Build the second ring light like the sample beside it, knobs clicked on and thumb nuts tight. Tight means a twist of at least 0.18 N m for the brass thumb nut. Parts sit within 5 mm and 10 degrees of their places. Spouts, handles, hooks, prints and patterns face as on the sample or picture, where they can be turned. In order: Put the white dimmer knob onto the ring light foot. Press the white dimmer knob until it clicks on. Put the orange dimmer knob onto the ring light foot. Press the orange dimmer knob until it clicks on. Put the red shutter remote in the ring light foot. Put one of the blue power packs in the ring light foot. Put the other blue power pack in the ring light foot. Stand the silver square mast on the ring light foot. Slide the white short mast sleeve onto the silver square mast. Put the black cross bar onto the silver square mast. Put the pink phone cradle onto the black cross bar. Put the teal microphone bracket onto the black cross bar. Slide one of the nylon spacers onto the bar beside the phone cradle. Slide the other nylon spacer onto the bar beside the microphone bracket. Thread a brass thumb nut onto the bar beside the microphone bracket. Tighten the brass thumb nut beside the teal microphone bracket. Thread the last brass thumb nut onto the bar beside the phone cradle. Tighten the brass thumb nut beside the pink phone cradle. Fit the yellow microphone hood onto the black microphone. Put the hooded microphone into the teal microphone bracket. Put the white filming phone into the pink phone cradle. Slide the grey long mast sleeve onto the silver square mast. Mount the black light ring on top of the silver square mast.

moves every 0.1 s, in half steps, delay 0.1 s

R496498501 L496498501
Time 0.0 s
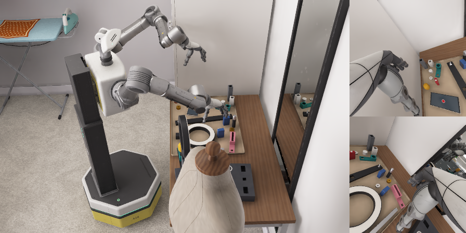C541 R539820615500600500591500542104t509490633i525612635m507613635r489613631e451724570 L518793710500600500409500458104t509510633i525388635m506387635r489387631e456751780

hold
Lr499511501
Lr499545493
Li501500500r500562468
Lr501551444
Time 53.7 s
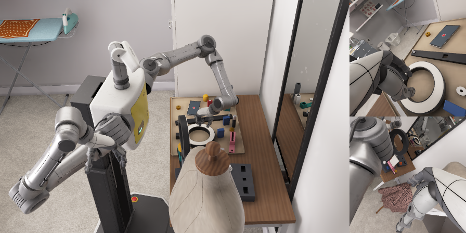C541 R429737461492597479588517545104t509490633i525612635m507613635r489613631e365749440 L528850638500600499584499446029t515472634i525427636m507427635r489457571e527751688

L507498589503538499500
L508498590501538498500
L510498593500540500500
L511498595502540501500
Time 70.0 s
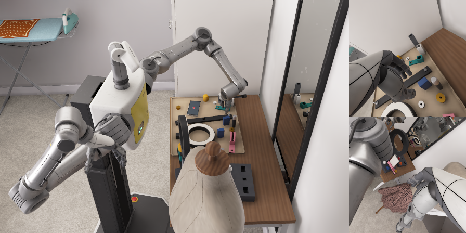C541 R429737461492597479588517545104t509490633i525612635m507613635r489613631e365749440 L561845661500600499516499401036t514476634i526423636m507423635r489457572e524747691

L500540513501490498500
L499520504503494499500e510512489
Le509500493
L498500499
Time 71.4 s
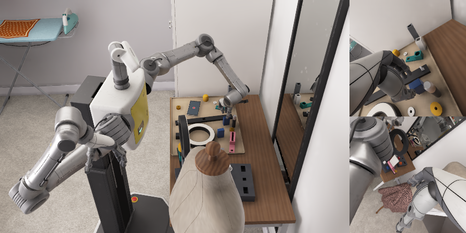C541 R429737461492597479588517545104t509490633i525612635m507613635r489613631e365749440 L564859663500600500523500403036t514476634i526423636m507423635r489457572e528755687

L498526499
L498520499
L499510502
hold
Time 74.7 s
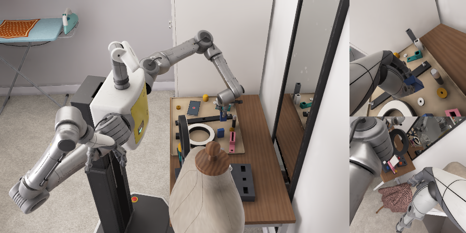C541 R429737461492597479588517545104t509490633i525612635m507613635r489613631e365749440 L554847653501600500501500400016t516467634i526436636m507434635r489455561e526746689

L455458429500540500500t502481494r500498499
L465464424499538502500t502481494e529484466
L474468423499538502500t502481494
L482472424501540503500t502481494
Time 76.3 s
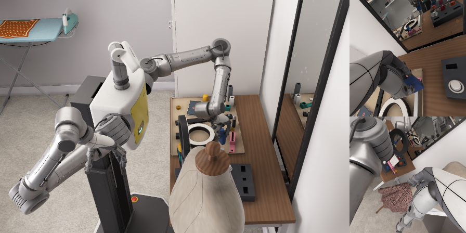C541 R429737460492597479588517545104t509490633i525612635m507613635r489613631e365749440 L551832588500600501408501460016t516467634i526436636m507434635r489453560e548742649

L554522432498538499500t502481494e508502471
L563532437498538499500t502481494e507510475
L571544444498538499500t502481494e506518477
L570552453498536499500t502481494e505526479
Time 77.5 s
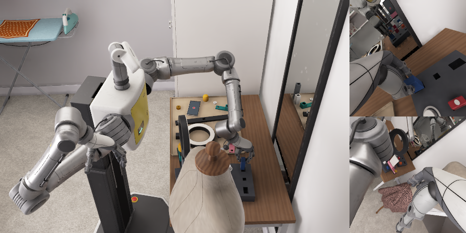C541 R429737460492597479588517545104t509490633i525612635m507613635r489613631e365750440 L575851565500600500400500505016t516467634i526436636m506434635r489453560e550751638

Lt502481494
Lt502481494
L499498504t502481494
Lt502481494
Lt502481494
Lt502481494
Lt502481494
Lt502481494
L499500502t502481494
L501502503500498500500t502481494
L503504503t502481494
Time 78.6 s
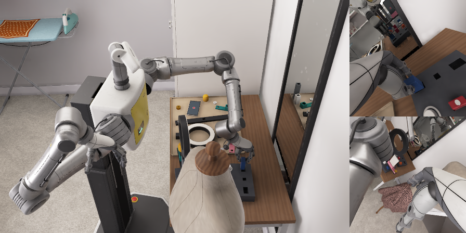C541 R429737460492597479588517545104t509490633i525612635m507613635r489613631e365750440 L575851565500600500400500505016t516467634i526436636m506434635r489453560e550751638

L503506503498496499500t502481494
L503508503498496499500t502481494
L503508503t502481494
L501506503500498500500t502481494
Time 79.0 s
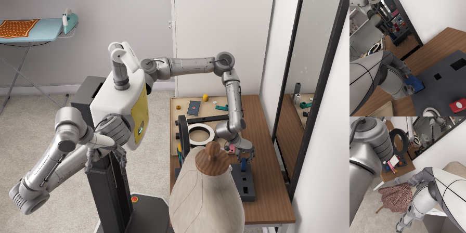C541 R429737460492597479588517545104t509490633i525612635m507613635r489613631e365750440 L576853565500600500400500503016t516467634i526436636m506434635r489453560e550753638

L499508502t502481494
L499510502t502481494
L499510504t502481494
L499508504t502481494
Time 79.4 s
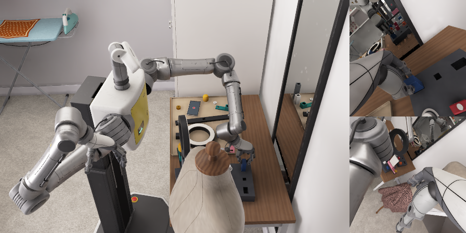C541 R429737460492597479588517545104t509490633i525612635m507613635r489613631e365750440 L576855565500600500400500502016t516467634i526436636m506434635r489453560e550754637

L499508502t502481494
L499508502t502481494
L499510502t502481494
L497510501t502481494
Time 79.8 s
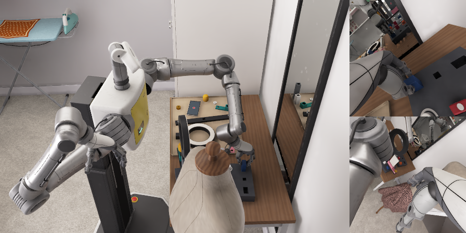C541 R429737460492597479588517545104t509490633i525612635m507613635r489613631e365750440 L576858565500600500400500502016t516467634i526436636m506434635r489453560e550756637

L497508501t502481494
L499508504t502481494
L499510504t502481494
L499508502t501481494
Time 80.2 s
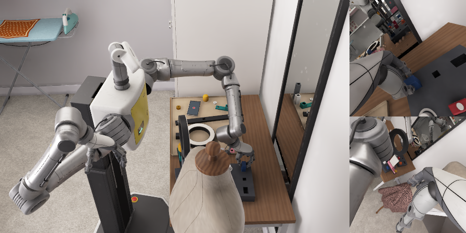C541 R429737460492597479588517545104t509490633i525612635m507613635r489613631e365750440 L576860565500600500400500502016t516467634i526436636m506434635r489453560e550758637

L497506501t501481494
L497504501t501481494
L499502502t501481494
Lt501481493
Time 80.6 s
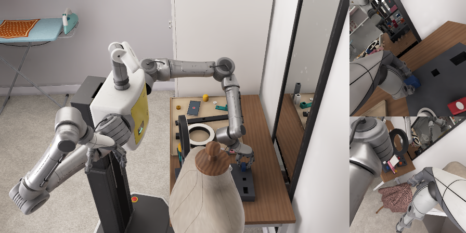C541 R429737460492597479588517545104t509490633i525612635m507613635r489613631e365749440 L576861565500600500400500502016t516467634i526436636m506435635r489453560e550759636

L499500504t501481493
Lt501481494m500508496
Lt501481494
Lt501485496i498508497m500506497
Lt500495499i499503499m500502499
L499500502t500501500i500499500m499500500
Lm499499500
Li500499500m500499500
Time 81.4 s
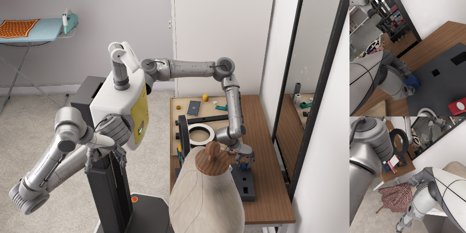C541 R429737460492597479588517545104t509490633i525612635m507613635r489613631e365749440 L576862565500600500400500502020t515470634i526434636m506433635r489453560e550759636

Lt500500499i500499500m500499500
Lt500502500i500497500m500497500
Lt499507500i500492500m500493500r500502503
Li500491499r500503507
Lt499503500i500494499r500503507
Lt500499500r500501506
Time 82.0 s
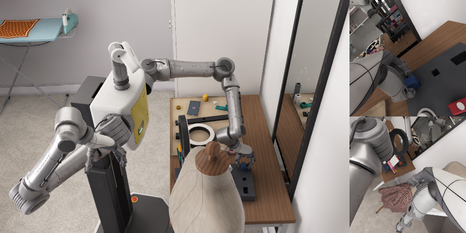C541 R429737460492597479588517545104t509490633i525612635m507613635r489613631e365749440 L576862565500600500400500502033t514476634i526426635m506426635r489456565e550759636

L497490503500496500500t500498500i499500500r500500504
L495478507500490500500r500500503
L493466519500484500500
L487460531500476500500
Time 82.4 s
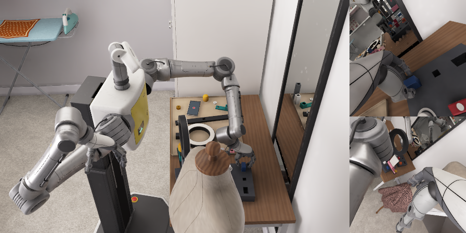C541 R429737460492597479588517545104t509490633i525612635m507613635r489613631e365749440 L576859566500600500400500497032t515474634i525425635m506426635r489456571e550757637

L482460545500470500500
L479464554500466500500t500502500i500498500m501497500
L477470558500462500500
L477476558500462500500t500501500
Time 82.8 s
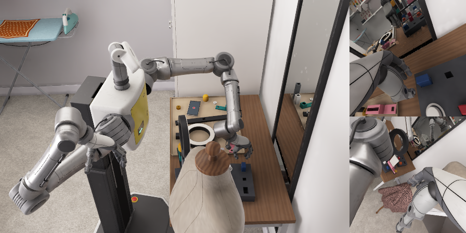C541 R429737460492597479588517545104t509490633i525612635m507613635r489613631e365749440 L572851575500600499403500475034t514475634i525424635m507424635r489456571e549753643

L480482557501462503500
L479486554501462503500
L479488552502462501500
L479490552502462501500
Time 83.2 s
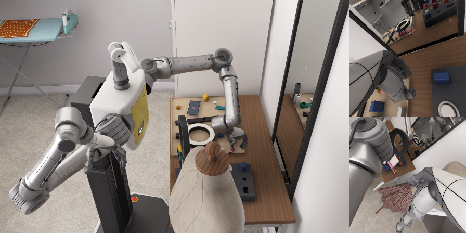C541 R429737460492597479588517545104t509490633i525612635m507613635r489613631e365750440 L568848587500600499414500450036t514475634i525423635m507423635r489456571e548752648

L479494552502462501500
L479496552500462500500
L480496550500462500500
L480498550502462501500
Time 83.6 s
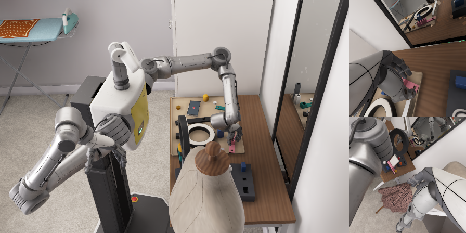C541 R429737460492597479588517545104t509490633i525612635m507613635r489613631e365750440 L564846597500600499431500428036t514475634i525423635m507423635r489456571e547753654

L480500550501462503500
L480500550500462500500
L481498553500462500500
L479500554502464501500
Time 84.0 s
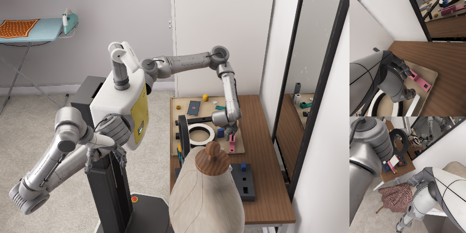C541 R429737460492597479588517545104t509490633i525612635m507613635r489613631e365750440 L560846607500600499453500412036t514475634i525423635m507423635r489456571e544755660

L479498554502464501500
L479500554500462500500
L478500556499462502500
L477500558499464502500
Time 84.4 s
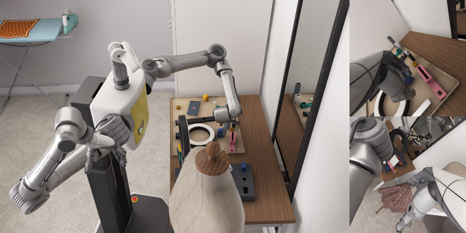C541 R429737460492597479588517545104t509490633i525612635m507613635r489613631e365750440 L556846618500600500479500402036t514475634i525423635m507423635r489456571e541756668

L476502562500464500500
L476506562500464500500
L477516558502466501500
L481524546502472501500
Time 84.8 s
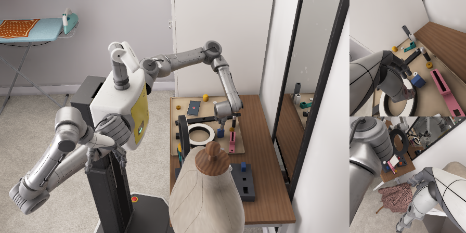C541 R429737460492597479588517545104t509490633i525612635m507613635r489613631e365750440 L551847631500600500506500400036t514475634i525423635m507423635r489456571e535757677

L489526530500482500500
L495520515500488500500
L496510505
hold
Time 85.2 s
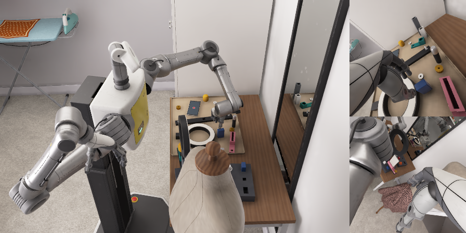C541 R429737461492597479588517545104t509490633i525612635m507613635r489613631e365749440 L550852636500600500519500402036t514475634i525423635m507423635r489456571e534759679

L498500499
hold
L499500502
L501506503
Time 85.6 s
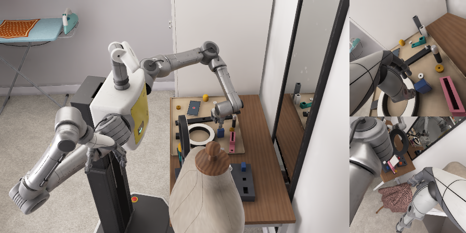C541 R429737460492597479588517545104t509490633i525612635m507613635r489613631e365749440 L549853636500600500518500402036t514475634i525423635m507423635r489456571e534760679

L506516502
L512528502
L516536502
L512538502
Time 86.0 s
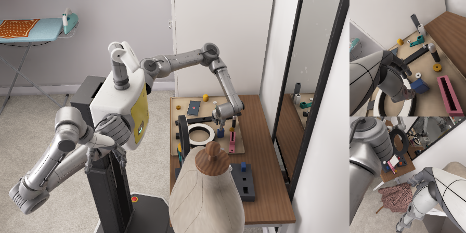C541 R429737460492597479588517545104t509490633i525612635m507613635r489613631e365749440 L552858636500600500519500402036t514475634i525423635m507423635r489456571e534763677

L504536501
L499528502
L497520501
L499510502
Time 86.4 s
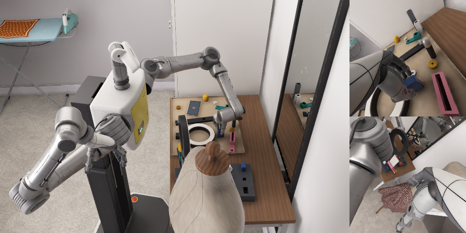C541 R429737460492597479588517545104t509490633i525612635m507613635r489613631e365749440 L553865637500600500519500402036t514475634i525423635m507423635r489456571e535767676

hold
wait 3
Lt500498500m500502500
Lt501495500i500504500m500505500
hold
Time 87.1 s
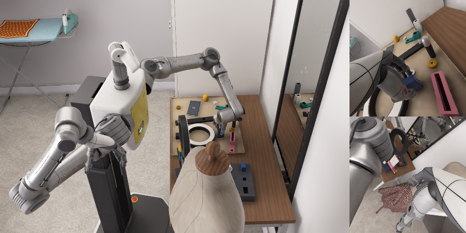C541 R429737460492597479588517545104t509490633i525612635m507613635r489613631e365749440 L553865637500600500518500402032t515473634i525424635m507425635r489456571e535767675

Lt501496500i500504500m500505500
Lt500497500i500504500m500505500
Lt500497500i500504500m500505500
Lt500497500i500504500m500505500
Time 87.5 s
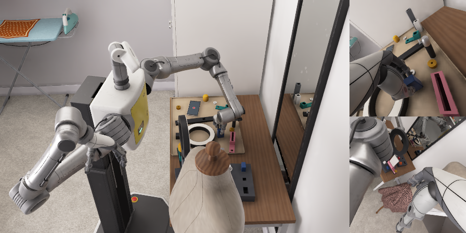C541 R429737460492597479588517545104t509490633i525612635m507613635r489613631e365749440 L553865637500600500518500402022t515469634i525430635m507431635r489456571e535767675

Lt500497500i500504500m500505500
Lt500501500i500504500m499500500
Li500502500
Lt501493498m500504498
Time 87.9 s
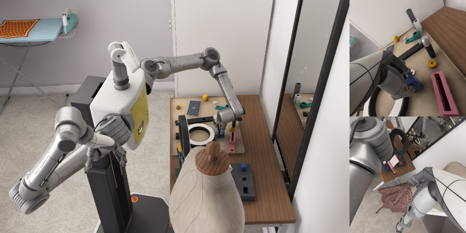C541 R429737460492597479588517545104t509490633i525612635m507613635r489613631e365749440 L553865637500600500518500402020t515469634i525433635m506433636r489456571e535767675

Lt502484496i499504498m500508497r500500497
L497498501t502480494i499507497m500510496
L497488501t502482494i499508497r500500497
L498476499500502500500t501483495r500500497
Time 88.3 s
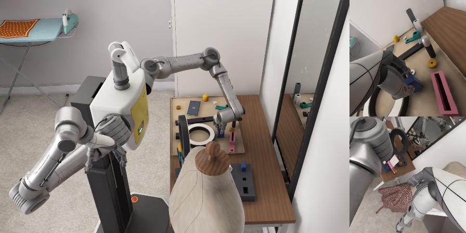C541 R429737460492597479588517545104t509490633i525612635m507613635r489613631e365750440 L553864637500600500518500402016t516466634i525433635m507434635r489456568e535767676

L502460494500506500500t501483495m499510496r500500497e504472501
L508446484500512500500t501483495r500499497e509466493
L515440459500522500500t501483495r500499497e518466479
L523442436500532500500t501483495r500499497e528468463
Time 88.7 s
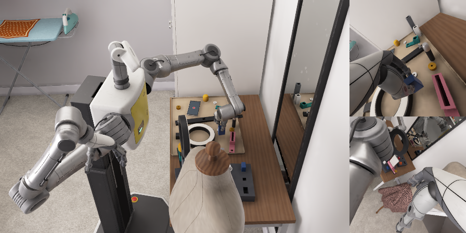C541 R429737461492597479588517545104t509490633i525612635m507613635r489613631e365749440 L554855632500600500509500400016t516466634i525433635m507434635r489456564e536760674

L529448423500536500500t501483495r500499497
L530454421500538500500t501483495
L525462424500538500500t501483495r500499498
L522470427500538500500t501483495r500499499
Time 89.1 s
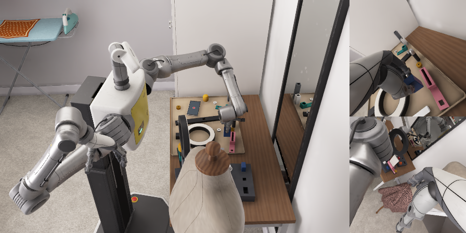C541 R429737460492597479588517545104t509490633i525612635m507613635r489613631e365749440 L561845616500600500482500402016t516466634i525433635m507434635r489454561e543755664

L519474428500538500500t501483495
L519476428498538499500t501483495
L516480429498538499500t501483495
L516482429498538499500t501483495
